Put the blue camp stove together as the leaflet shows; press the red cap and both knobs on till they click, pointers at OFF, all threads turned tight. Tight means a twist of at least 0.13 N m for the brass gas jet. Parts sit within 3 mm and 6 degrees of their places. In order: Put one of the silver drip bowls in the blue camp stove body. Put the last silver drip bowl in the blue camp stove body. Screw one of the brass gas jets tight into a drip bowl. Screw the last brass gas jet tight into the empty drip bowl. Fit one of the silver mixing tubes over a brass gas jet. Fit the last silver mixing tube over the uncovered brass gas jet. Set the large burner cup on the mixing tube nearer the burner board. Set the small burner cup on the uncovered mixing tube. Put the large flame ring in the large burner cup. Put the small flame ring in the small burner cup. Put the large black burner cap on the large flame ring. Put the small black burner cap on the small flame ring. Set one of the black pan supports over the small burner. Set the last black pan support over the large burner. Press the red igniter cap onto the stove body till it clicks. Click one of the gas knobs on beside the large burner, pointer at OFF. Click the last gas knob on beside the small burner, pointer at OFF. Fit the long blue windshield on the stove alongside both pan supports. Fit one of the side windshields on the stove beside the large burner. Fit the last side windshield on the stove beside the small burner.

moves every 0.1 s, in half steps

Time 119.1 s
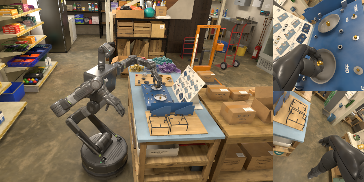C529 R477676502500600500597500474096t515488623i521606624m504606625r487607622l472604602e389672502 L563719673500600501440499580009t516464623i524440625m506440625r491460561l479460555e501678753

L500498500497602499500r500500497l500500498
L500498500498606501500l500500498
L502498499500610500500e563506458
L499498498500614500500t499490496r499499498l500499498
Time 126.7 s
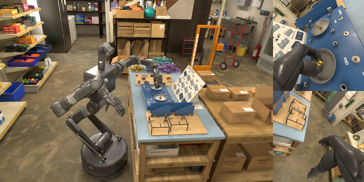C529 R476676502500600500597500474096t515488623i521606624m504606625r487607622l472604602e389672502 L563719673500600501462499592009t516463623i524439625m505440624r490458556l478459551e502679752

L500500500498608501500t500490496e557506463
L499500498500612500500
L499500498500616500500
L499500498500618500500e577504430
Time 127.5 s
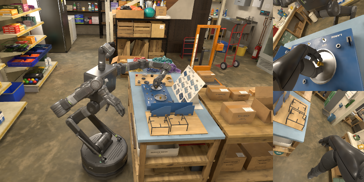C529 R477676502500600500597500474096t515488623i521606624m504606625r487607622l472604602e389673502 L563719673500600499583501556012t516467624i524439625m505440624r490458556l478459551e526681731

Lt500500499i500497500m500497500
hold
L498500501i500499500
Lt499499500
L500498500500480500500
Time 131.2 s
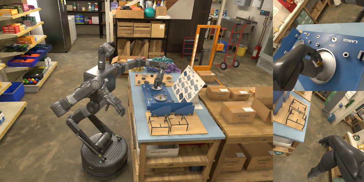C529 R477676503500600500597500474096t515488623i521606624m504606625r487607622l472604602e389672502 L563719673500600500554500584009t516464623i523440624m506439624r490458556l478459551e520681737

L499498498500586500500t500499500i500499500m500499500r500500501l500500501e552498439
L499496498502538499500t500501500i500498500m500498500r500501501l500501501
L497496499502482499500t500501500i500498500m500497500
L497498502502430499500i500498500
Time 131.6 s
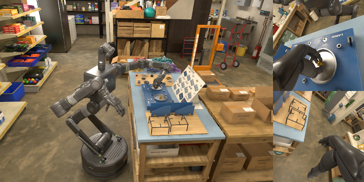C529 R477676502500600500597500474096t515488623i521606624m504606625r487607622l472604602e389673502 L563719672500600500576500565014t516467624i523438624m506438624r490458557l478459552e525681732

L496500505502402499500m500499500
L496498505500386500500i500501500
L497498502500382500500i500501500
L497498499500384500500
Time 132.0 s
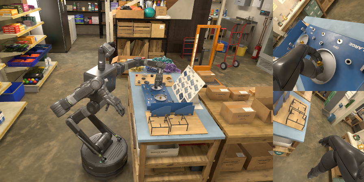C529 R476676503500600500597500474096t515488623i521606624m504606625r487607622l472604602e389673502 L563719673500600501516499599015t515467623i523438624m506437624r490459557l478459552e512680745

L497498499499386498500
L499498498499392498500
L499498498499398498500
L499498498499402498500m500501500
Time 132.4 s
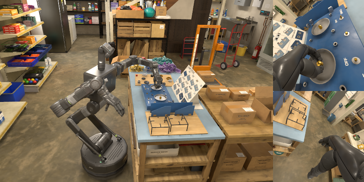C529 R476676502500600500597500474096t515488623i521606624m504606625r487607622l472604602e389673502 L563719673499600501445499583014t515466623i523438624m506436624r490459557l478459552e502679752

L500498500499402498500
L500498500499400498500t500503501i500497501m500498501r500501504l501501504
L501498497500396500500t500500501i500499501m500499501r500501509l501502507
L501498497500388500500t500494499i500502500m500502500r500501506l501501505e568502457
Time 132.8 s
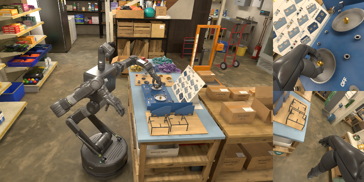C529 R476676502500600500597500474096t515488623i521606624m504606625r487607622l472604602e389673502 L562719673499600500405500531017t515468624i524435625m506435625r490460561l479461556e504679751

L502498496500396500500t501487496i499506498m500506498r499499500l500499499
L503498498502412499500t501485495i499508498m500508498r500500497l501499497
L502498499502442499500i499507498r500500497
Lr500500497l501499498
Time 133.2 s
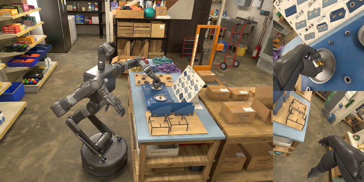C529 R476676502500600500597500474096t515488623i521606624m504606625r487607622l472604602e389673502 L562719672500600500404500472010t514464623i523438625m507439624r490460561l479460555e516679742

L501498502t503486495i499507498l500500498
Lr500499497l500500498
Lt503490497i499504499m499503499r500499497l500500498
L501498502501508502500
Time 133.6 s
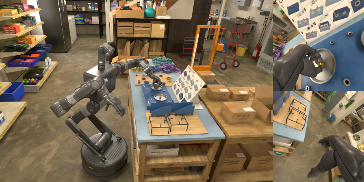C529 R476676502500600500597500474096t515488623i521606624m504606625r487607622l472604602e389673502 L562719672500600500405500470010t515464623i524439625m506439625r490459558l479460553e517680741

L501498502500530500500l500499499
L501498502500560500500r499499499l500499499
L501498502500590500500t502489497i499505499
L501498502500606500500t500487495i499506498m500504498r500499499
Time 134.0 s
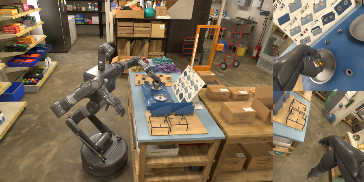C529 R476676502500600500597500474096t515488623i521606624m504606625r487607622l472604602e389673502 L562719672500600501400500505010t517464624i523438625m505440624r490458556l478458551e509679747

L501498502498608501500t500486495i499507498
L503498501498604501500
L503498501497600499500m500505498
L503498501497600499500
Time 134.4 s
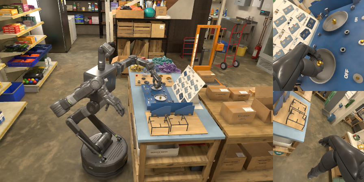C529 R476676503500600500597500474096t515488623i521606624m504606625r487607622l472604602e389673502 L562719673499600501427499569009t517463623i523439625m505440624r490457556l478458551e501678753

L502498499497600499500
L502498499500604500500
L502498499500608500500e556506464
L501498497500612500500
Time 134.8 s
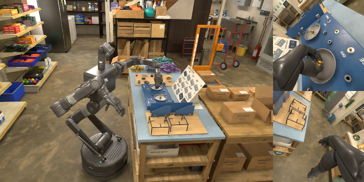C529 R476676503500600500597500474096t515488623i521606624m504606625r487607622l472604602e389673502 L563719673500600501488499599009t517463623i523439625m505440624r490457556l478458551e507679749

L501498497500616500500t499487495
L501498497500620500500e581506426
L500498496500614500500t499491497i499504499m500503499
L498498497500598500500t500498500i500501500m500501500
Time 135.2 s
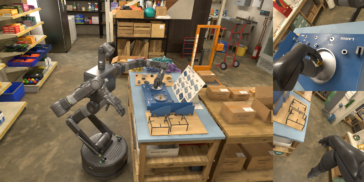C529 R477676503500600500597500474096t515488623i521606624m504606625r487607622l472604602e389672502 L564719673500600500562500579009t516464623i523439625m505440624r490457556l478458551e522681736

L496498498501566502500t500501500i500499500m500499500
L497498499503510501500t500501500i500498500m500498500
L497498502503456501500t500501499i500497500m500497500
L498498504502412499500t500501499i500497500m500497500e448492561
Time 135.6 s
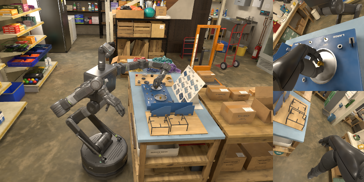C529 R477676502500600500597500474096t515488623i521606624m504606625r487607622l472604602e389672502 L563719672500600500572500569014t516467624i523437625m505438624r490457556l478458551e524681733

L496498505502392499500
L495498503502382499500i500499500
L497500502500382500500i500501500r500500501
L498498501499384498500t499502501i500501500r500503503l500501501
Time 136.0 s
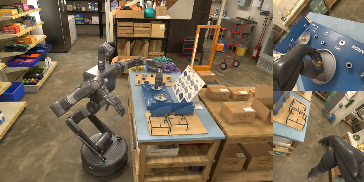C529 R476676502500600500597500474096t515488623i521606624m504606625r487607622l472604602e389672502 L563719673499600501506499600017t517468623i523435625m505436624r490457556l478458551e511679746

L497498499499390498500t499503501i501500500m501499501r500502506l500502505
L497498499499396498500t499503501i500499500r500501504l500501504
L499498498499400498500r500500503l500501503
L499498498499402498500m500499500r500500502l501502503
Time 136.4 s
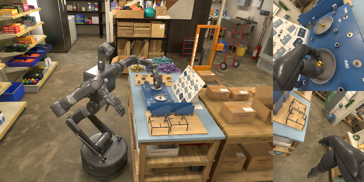C529 R476676502500600500597500474096t515488623i521606624m504606625r487607622l472604602e389672502 L563719673499600501438499579020t516471624i524435625m506435625r490459561l478460555e501678753

L501500497499400498500t499501500
L501500497499398498500t499500500m500501500r500500504l501500504
L501498497500392500500t500495499i500502500m500503499l500499502
L501498497500392500500t500497500m500503500l500499502e574504449
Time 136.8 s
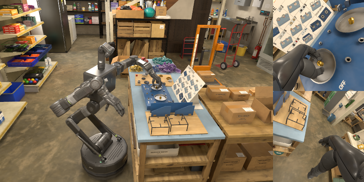C529 R476676502500600500597500474096t515488623i521606624m504606625r487607622l472604602e389672502 L562719673500600500402500521020t515470624i523435625m506436625r490460565l479461559e505679750

L502498499500404500500t500496500i500504500m500505500
L502498499502434499500t500497500i500504500
L500500500503490501500t500501500i501500500m501500500
L499500503503544501500t501495498i500502499m500502498r500500499l500500499
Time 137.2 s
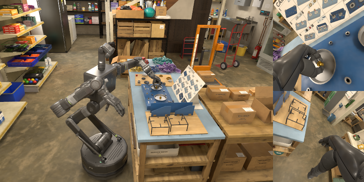C529 R477676502500600500597500474096t515488623i521606624m504606625r487607622l472604602e389673502 L563719672501600500402500478013t515467624i524439625m506439625r490460566l479461560e515679743

L498500504501586502500t501489496i499504498m500505497r500500497l501500497
L498498504501606502500t501485495i499506498m499507497
L499498503500608500500i499506498r500500497
L501498502497604499500i499507498m500507497r500500497l501500497
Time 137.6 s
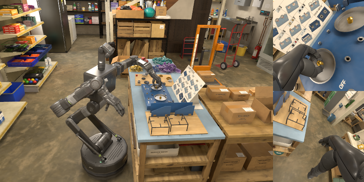C529 R476676503500600500597500474096t515488623i521606624m504606625r487607622l472604602e389673502 L562719673499600501409499541009t517464623i524439625m506440624r490460563l479461557e503679751

L501496502497600499500
L503496501498600501500t499489496r500500497
L503498501498600501500r500500497l500500498
L502498499498604501500
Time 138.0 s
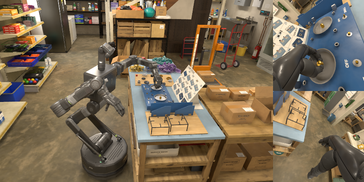C529 R476676502500600500597500474096t515488623i521606624m504606625r487607622l472604602e389673502 L563720673499600501454499589009t516464623i524440625m506440624r491460559l480461554e502679752

L500498500497608499500
L500498500499612498500r499499498l500499499e566504454
L500496500500616500500
L500496500500618500500
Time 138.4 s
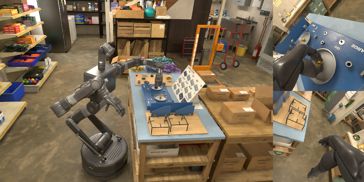C529 R477676502500600500597500474096t515488623i521606624m504606625r487607622l472604602e389673502 L563720673500600500527500596009t516464623i524440625m506440624r490459557l479460552e514680743

L499498498500612500500t499492498i499504499m500505499
L499498498500596500500t500498500i500501500m500501500r500500501
L499496498502572499500t500501500i500499500m500499500e543496447
L498498501502542499500i500498500m500498500
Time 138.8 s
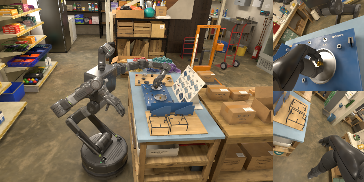C529 R477676502500600500597500474096t515488623i521606624m504606625r487607622l472604602e389673502 L563719673500600499580501559011t516466624i524440625m506440625r490459558l479460552e526681730

L498498501t500501500i500498500m500497500
Li500498500
Lt500500499i500499500
L500498500500498500500
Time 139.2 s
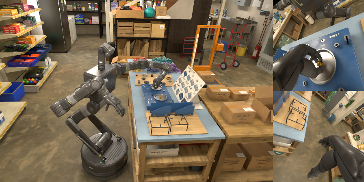C529 R477676502500600500597500474096t515488623i521606624m504606625r487607622l472604602e389672502 L563719673500600500584500553015t516467623i524437625m506437625r490459558l479460552e527681729

L500498500500480500500
L498498501500454500500
L497498502500424500500t499500500
L497498502500400500500
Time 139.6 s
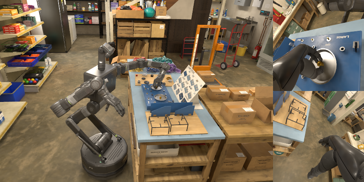C529 R477676502500600500597500474096t515488623i521606624m504606625r487607622l472604602e389672502 L563719672500600501560500580016t515468623i524437625m506437625r490459558l479460552e523681734

L498498504500386500500
L497498502500382500500
L496496500499384498500t500501500i500499500m500499500r500500501l500501502
L497496499499388498500r500500502
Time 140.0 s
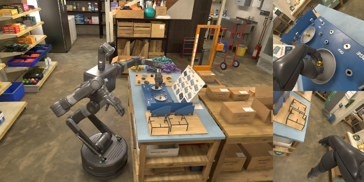C529 R476676502500600500597500474096t515488623i521606624m504606625r487607622l472604602e389672502 L563719673499600501486499599016t515468623i524437625m506436625r490460559l479460553e509680748

L499498498499394498500t500502501m500499500r500502503l500501504
L499498498499400498500t500502501i500499500m500499500r500502503
L499498498499402498500t500502501i500499500r500500502l501500503
L499498498499402498500t500502501i500499501r500500502l500499503
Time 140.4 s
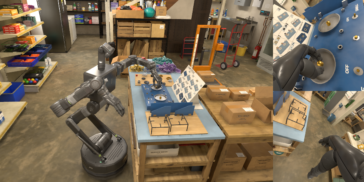C529 R476676502500600500597500474096t515488623i521606624m504606625r487607622l472604602e389672502 L562719673499600501426499567020t515471624i524436625m506435625r490461562l479461557e501678753

L499498498499400498500t500500501r500499504l500500503
L501498497499396498500t500497500m500501500l500500502
L502498496500388500500t500498500i500501500m500500501e569502456
L503500498500396500500t500495500i500506500m500504501
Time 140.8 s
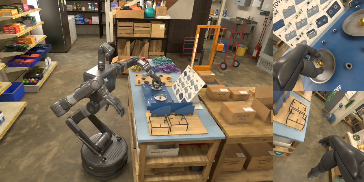C529 R476676502500600500597500474096t515488623i521606624m504606625r487607622l472604602e389673502 L562719672500600499400500502018t515469625i524436626m506436625r490460566l478461559e507679748

L503496498502412499500t500496500m500505500
L500500500502462499500t500498499i500502499m500501499
L498500501503520501500t501492497i499504498m500503498r500499499l501500499
L498500504501570502500t502487496i499506498m499506498r500500497l501500497
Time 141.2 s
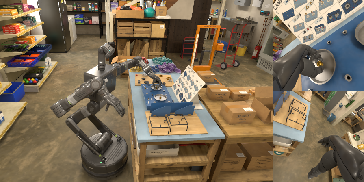C529 R477676502500600500597500474096t515488623i521606624m504606625r487607622l472604602e390673502 L563719672500600500401500489012t515466624i524440625m506439625r490460565l479461559e514679743

L499500505501598502500t501486496m499507498
L500498504500608500500t500485495i499507498m500507497r500500497
L502498503500606500500i498508497m500507497r500500497l501500498
L501498502498600501500l501500498
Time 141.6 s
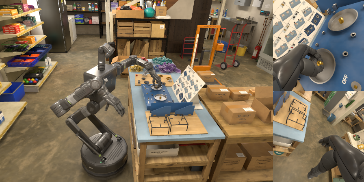C529 R476676502500600500597500474096t515488623i521606624m504606625r487607622l472604602e389673502 L562719673500600501417499556008t517464624i524440625m506440625r490460561l479461556e502679752

L503498501498598501500r500500497l500500498
L503498501498600501500t498487495r500500497l500500498
L503498501498602501500
L503498501498604501500r500499498l500499498
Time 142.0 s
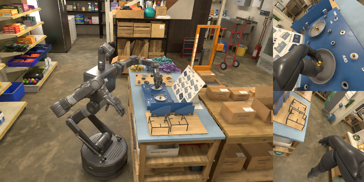C529 R476676502500600500597500474096t515488623i521606624m504606625r487607622l472604602e389673502 L563719673500600501470499595009t516464624i523440625m506440625r491460558l479461553e503679751

L503498501498610501500e560502460
L502498499498614501500
L502498499500618500500r499499499l500499499
L501498497500618500500t498488496i499507498m500506497
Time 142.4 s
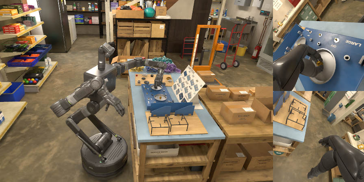C529 R477676502500600500597500474096t515488623i521606624m504606625r487607622l472604602e389673502 L563719673500600500546500589009t516464624i523441625m506440625r490459557l479459552e516680741

L501498497500606500500t499494498i500503499m500503499e568502427
L501498497500586500500t501500500i500499500m500499500r501501501l500501501
L499496498500538500500t500501500i500498500
L497498499501482502500t500501500i499498500m500498500
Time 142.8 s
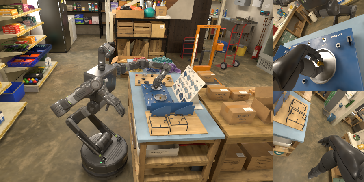C529 R477676502500600500597500474096t515488623i521606624m504606625r487607622l472604602e389672502 L563719673500600499579500561012t517466624i524439625m506439625r491460558l478460553e526681730

L497498502502430499500t499501500i500498500m500497500
L497498502502400499500t499502499i500497500m500497500
L498498504500386500500
L497498502500382500500i500499500
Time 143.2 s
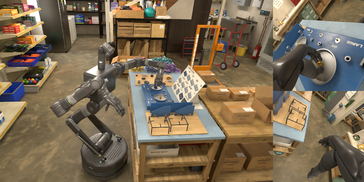C529 R477676502500600500597500474096t515488623i521606624m504606625r487607622l472604602e389672502 L563719673500600501525499597017t516468623i524436625m506436625r491460558l478460553e516680741

L498500501499384498500t500501500r500500501l501500501
L497498499499388498500t499502501i500499500r499500503l501501504
L497498499499394498500m501499500r499501504
L497498499499396498500t499502501r499500506
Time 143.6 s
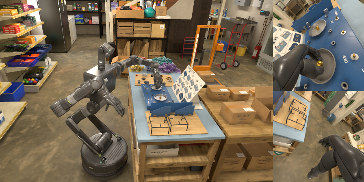C529 R476676502500600500597500474096t515488623i521606624m504606625r487607622l472604602e389672502 L562719673499600501452499588020t515470624i524435625m506435625r490461561l479461556e503679751

L499498498499400498500r500499504l500500502
L501498497499402498500t500501500r500499503l500500502
L501498497499400498500t500499500r500500502l500500503
L501498497500394500500t500497499l500500502
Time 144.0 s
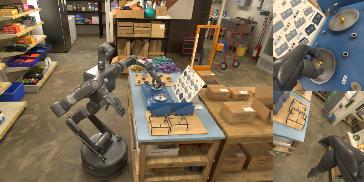C529 R476676502500600500597500474096t515488623i521606624m504606625r487607622l472604602e389672502 L562719673500600500408500539021t515471624i524435625m507435625r490460566l479461559e502678752

L501498497500388500500t500499500r500500501e568504457
L503498498500398500500t500496500i500504500m500504500
L503498498502414499500
L500500500503442501500t500496500i500504500m500504500
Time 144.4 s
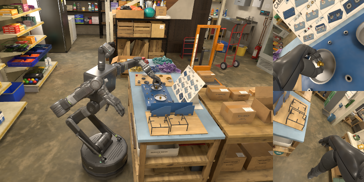C529 R476676502500600500597500474096t515488623i521606624m504606625r487607622l472604602e389673502 L563719672500600499403500476014t515467624i524438625m507438625r490460566l479461560e514679743

L498500501503472501500t500499500i500501500m499500500
Lt501493498i500503499m500503499r500500498l500500499
Lt501487496i499506498m500506498r500500497l501500497
Lt501490496i499505498m500505498
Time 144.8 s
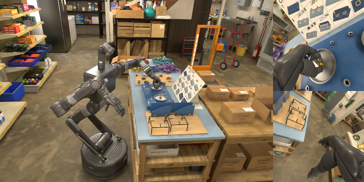C529 R476676502500600500597500474096t515488623i521606624m504606625r487607622l472604602e389673502 L562719672500600500405500469011t515465624i524439625m507439625r490460564l479461558e517680740

Lt501490497i499506498m499505498r500500497l501499497
L501498502500502500500r500500497l501500497
L501498502500520500500t501487496i499507498m500506498r500500497
L501498502500546500500t501486496r500500497l500500498
L499500503498576501500t501485495m500506498r500500497l500500498
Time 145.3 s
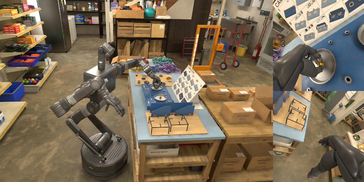C529 R477676502500600500597500474096t515488623i521606624m504606625r487607622l472604602e389673502 L562719672500600501402500483010t515465624i524440625m506440625r491460560l479461554e514680743

L499500503498598501500t501486495
L501500502498608501500t501485494i498508497m500507497r500499498l500499498
L501500502499606498500t501484494i498509497
L501500502497602499500t501482493i498510496m500509496
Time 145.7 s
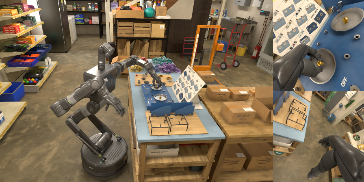C529 R476676503500600500597500474096t515488623i521606624m504606625r487607622l472604602e389673502 L562719673499600501413499549009t516464623i524440625m506440625r491459558l479460552e502679752

L500498500497598499500i498510497r499499499l500499499
L500498500498600501500
L500500500500602500500r499499499l500499499
L502500499500606500500r500498499e548504471
